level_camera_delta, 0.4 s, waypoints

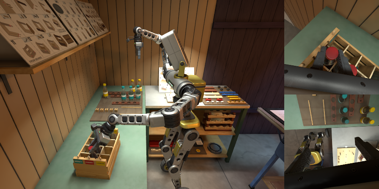R -37 318 1383, 0 100 0, -17 0 98, 110. L -275 641 621, -63 73 -27, -39 0 92, 28. Base. Camera 826, 0 45 89, 100 0 0

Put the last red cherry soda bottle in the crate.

R501500500 L501512500500500500472 B500500500
